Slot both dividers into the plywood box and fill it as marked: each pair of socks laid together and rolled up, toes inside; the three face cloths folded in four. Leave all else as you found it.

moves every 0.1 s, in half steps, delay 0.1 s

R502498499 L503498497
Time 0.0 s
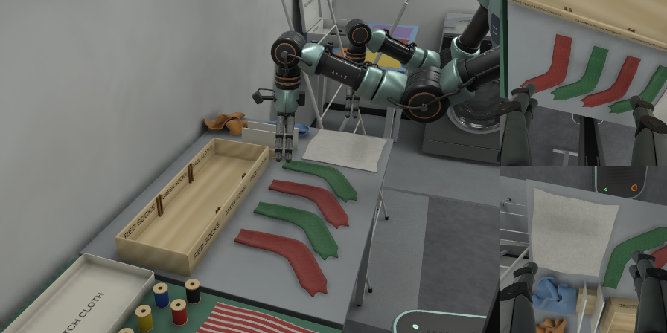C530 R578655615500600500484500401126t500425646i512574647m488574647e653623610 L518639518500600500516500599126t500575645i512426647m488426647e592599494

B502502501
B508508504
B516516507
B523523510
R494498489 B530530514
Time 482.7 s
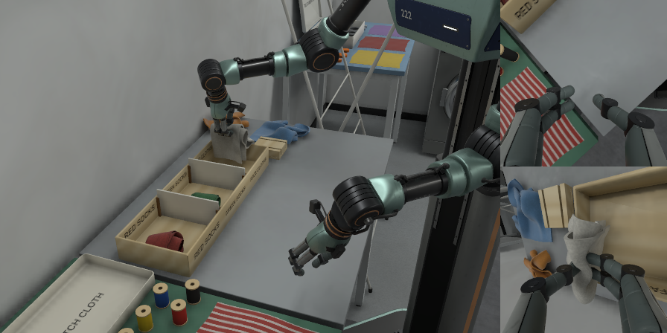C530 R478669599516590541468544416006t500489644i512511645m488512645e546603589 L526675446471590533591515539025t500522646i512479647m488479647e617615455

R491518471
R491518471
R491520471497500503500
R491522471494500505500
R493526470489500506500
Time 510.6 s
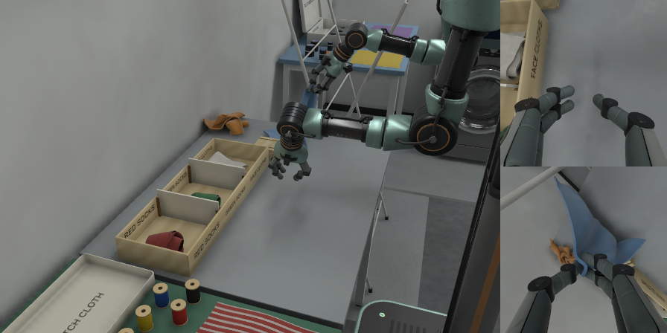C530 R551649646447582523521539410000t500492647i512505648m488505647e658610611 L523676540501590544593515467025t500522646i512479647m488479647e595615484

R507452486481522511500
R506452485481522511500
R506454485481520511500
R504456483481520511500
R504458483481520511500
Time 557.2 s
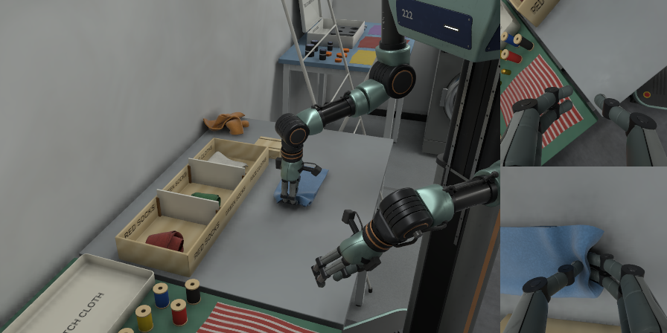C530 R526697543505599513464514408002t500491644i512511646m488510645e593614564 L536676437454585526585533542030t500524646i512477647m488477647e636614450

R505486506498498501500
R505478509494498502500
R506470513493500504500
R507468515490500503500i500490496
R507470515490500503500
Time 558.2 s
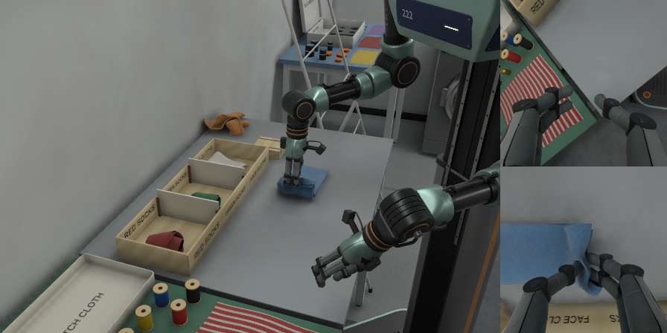C530 R528685550499600498464498407000t500492643i512510645m488509645e601610583 L536676437454585526585533542030t500524646i512477647m488477647e636614450

R512482524488500505500
R510486518491500502500
R506490511494500502500t500511495
hold
R501498502
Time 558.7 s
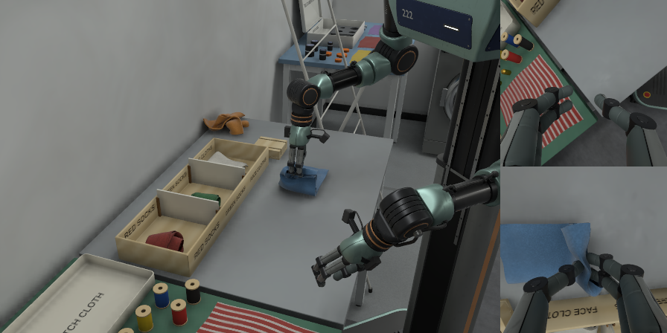C530 R530681555496600491464490407000t500492643i512510645m488509645e603607593 L536676437454585526585533542030t500524646i512477647m488477647e636614450

hold
hold
hold
hold
R504498505497500500500
R506496511494500502500
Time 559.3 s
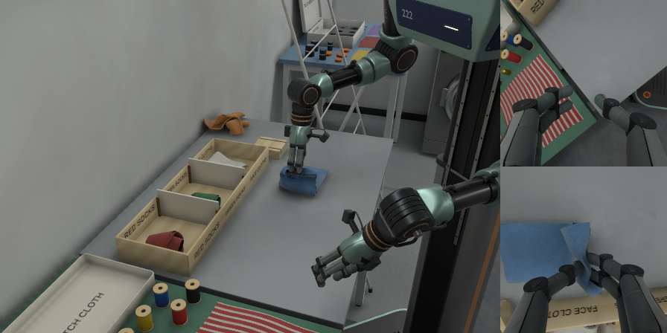C530 R530681555496599490464489407000t500492643i512510645m488509645e602606595 L536676437454585526585533542030t500524646i512477647m488477647e636614450

R508494519493500504500
R509492524488500505500
R512492527487500506500
R513492528484500506500
R514494530484500506500
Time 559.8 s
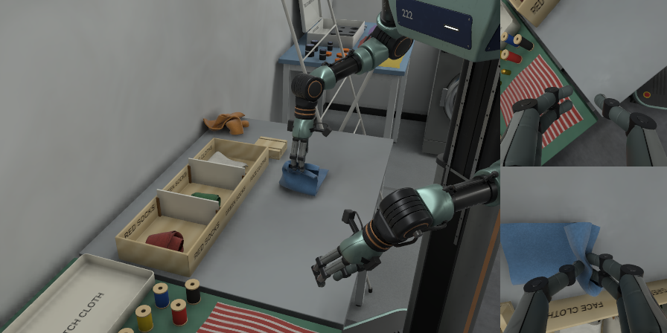C530 R533679561492597479465478409000t500493643i512510645m488509645e602596611 L536676437454585526585533542030t500524646i512477647m488477647e636614450

R513496528485500507500t500511495
R512500524487500506500
R511502522487500503500m500490496
R511504522485500504500i500490496
R510508525487500506500
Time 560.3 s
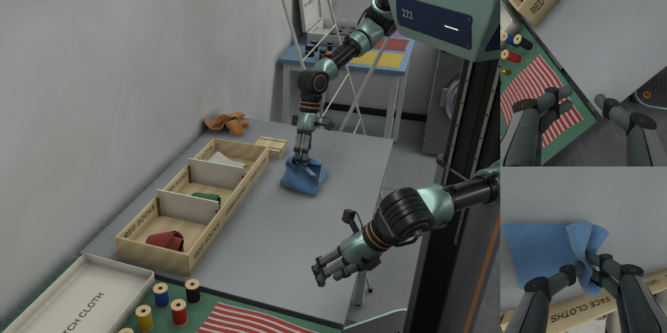C530 R535680568488593466466464413000t500493643i512510645m488509646e599584625 L536676437454585526585533542030t500524646i512477647m488477647e636614450

R512510524487500506500
R511510522487500506500
R511512522487500506500
R509512521488500505500
R510512518487500506500
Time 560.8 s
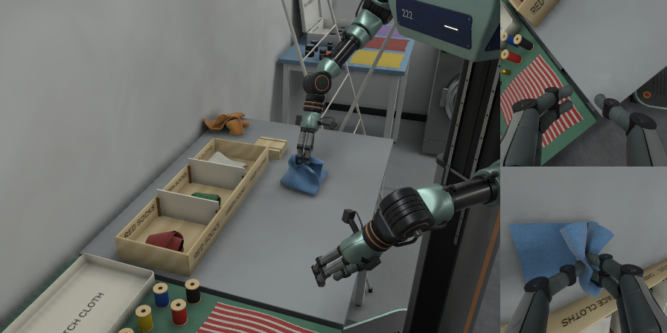C530 R538683573483588456468453418000t500494643i512510645m488509646e598579629 L536676437454585526585533542030t500524646i512477647m488477647e636614450

R510514518485500507500
R511516519484500506500
R508518519484500506500
R507516518485500507500
R507514515487500506500
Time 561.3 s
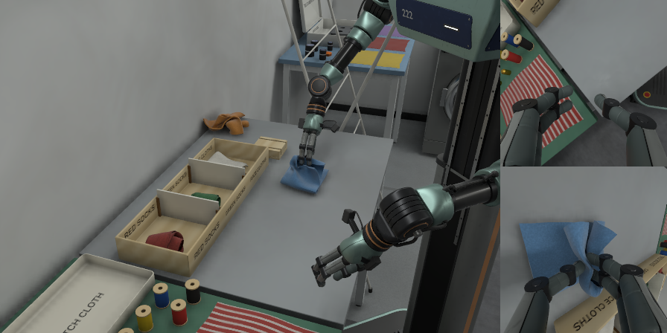C530 R539687578479580444471440425000t500494643i512510645m488509646e599579629 L536676437454585526585533542030t500524646i512477647m488477647e636614450

R505510509491500505500
R503506503493500504500
R501502502
hold
hold
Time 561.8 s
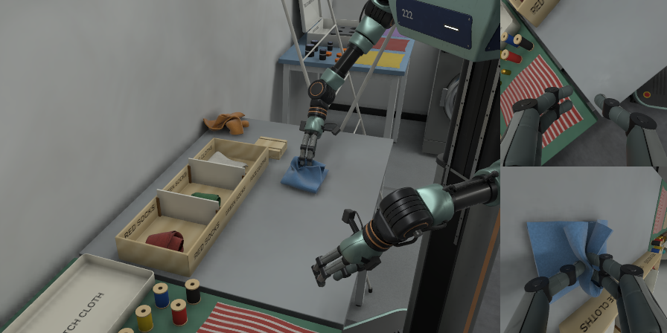C530 R540689580476575439473434430000t500494643i512510645m488510646e600581627 L536676437454585526585533542030t500524646i512477647m488477647e636614450

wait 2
R503500500498500501500
R504502502
R504506505496500501500
R502508506494500502500
R502506506494500502500
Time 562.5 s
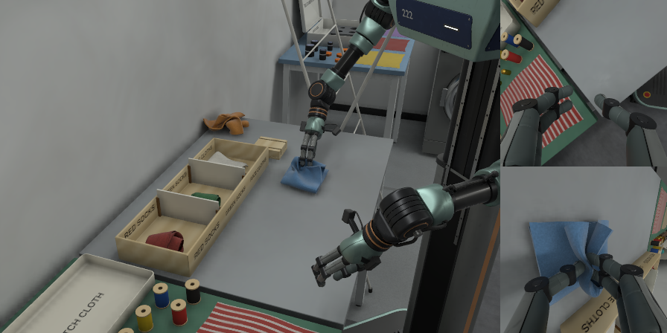C530 R541690581476574437473432431000t500494643i512510646m488510646e600583626 L536676437454585526585533542030t500524646i512477647m488477647e636614450

R503504503497500503500
R503500500498500501500t500508496i500491496m500491496
Ri500491497
R500496497t500504498i500494498m500494498
R499494493503500500500t500496501i500501500m500501500
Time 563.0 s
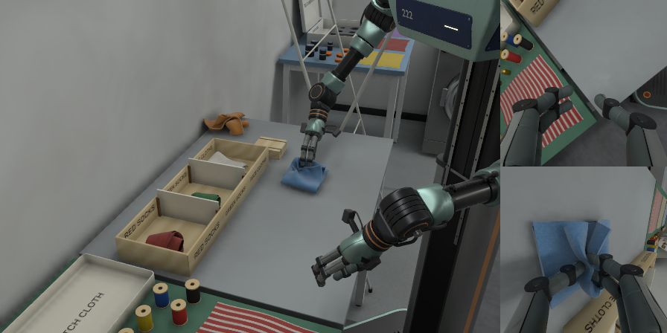C530 R541691582475572435474430433000t500494643i512510646m488510646e600584625 L536676437454585526585533542030t500524646i512477647m488477647e636614450

R498494491t500488503i500507501m500508501
R498492491502500499500t500490503i500505501m500506501
R498492494t500485501i500511500m500512500
R501494494502500499500t500495500i500504500m500504500
R501494494t500492500i500509500m500508500
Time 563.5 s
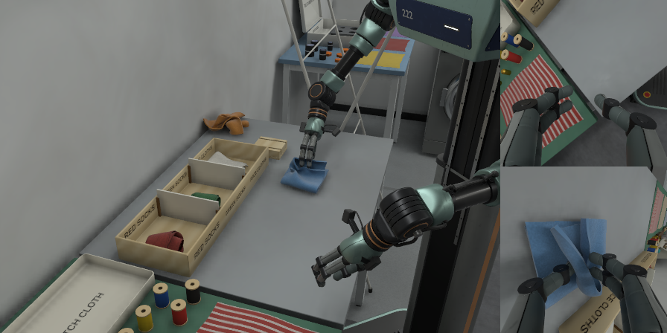C530 R540690580475573436473432432022t500479646i512518646m488519647e600583626 L536676437454585526585533542030t500524646i512477647m488477647e636614450

R500492497503500500500t500497500i500504500m500504500
R501494502t500495500i500506500m500506500
R504494507503500500500
R508494516t500496500i500504500m500504500
R511494522503500497500t500497500i500504500m500503500
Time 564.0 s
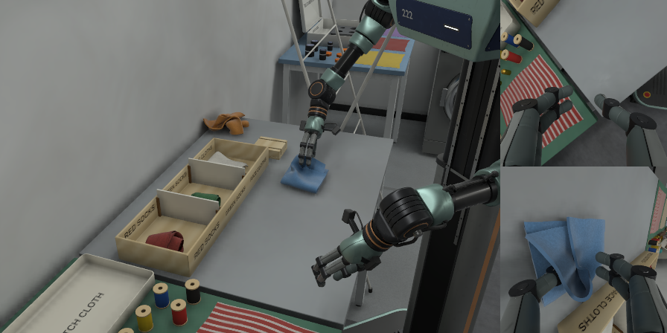C530 R540689580476574438473433431035t500474646i512525647m488525647e600581627 L536676437454585526585533542030t500524646i512477647m488477647e636614450

R512494524503500497500
R511494522504500499500t500498500m500502500
R511492522504500499500t500499500
R508490516504500499500
R507488515510500497500
